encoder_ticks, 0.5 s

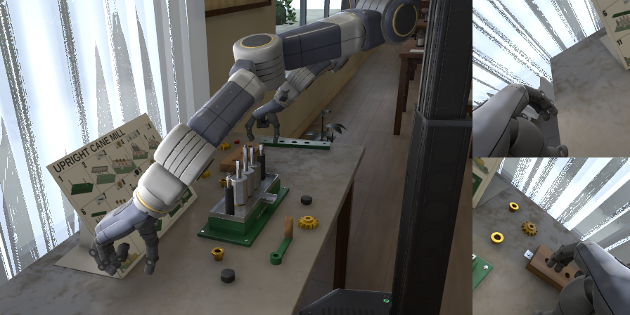R joints 71 50 -129 118 -2 -76 85, 378 -168 133, 3 2 -100, 98 -22 2, 66, tips 15 6 124, 24 87 125, 7 88 125, -10 40 66, -21 40 59. L joints 37 77 98 33 -51 -67 -84, 519 635 193, 0 0 -100, -100 0 0, 45, tips 15 -17 125, 24 -76 126, 6 -76 125, -10 -41 66, -21 -39 59. Torso joints 679. Base. Camera 241 1200 622, 15 -91 -37, -99 -15 -3
2859,2614,581,3396,2028,1182,3020,66,15,6,124,24,87,125,7,88,125,-10,40,66,-21,40,59,2465,2929,3160,2429,1470,1284,1090,45,15,-17,125,24,-76,126,6,-76,125,-10,-41,66,-21,-39,59,679,0,0,2048

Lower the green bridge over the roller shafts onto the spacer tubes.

2983,2608,543,3367,2005,1131,3145,66,15,6,124,24,87,125,7,88,125,-10,40,65,-21,40,59,2465,2929,3160,2429,1470,1284,1090,45,15,-17,125,24,-76,125,6,-77,125,-10,-40,66,-21,-39,59,679,0,0,2048
